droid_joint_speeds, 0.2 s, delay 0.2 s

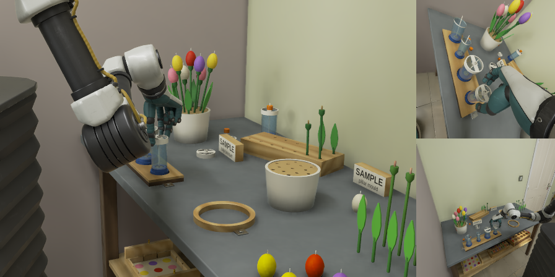R joints -12 28 123 10 -75 30, 381 -343 108, -1 0 -100, 97 -25 -1, 55, tips 14 11 125, 24 81 125, 7 82 126, -10 40 62, -22 40 55. Torso joints 443. Base. Camera -1010 -578 523, 96 8 -29, 9 -100 1

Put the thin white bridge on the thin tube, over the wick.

[0.02, 0.06, 0.07, 0.04, -0.08, 0.04, 0.43, 0.000, 0.000, 0.000, 0.000, 0.000, 0.000, 0.000, 0.000, 0.000, 0.000, -0.001, 0.006, -0.001, -0.001, 0.006, 0.000, 0.000, 0.000, 0.00]
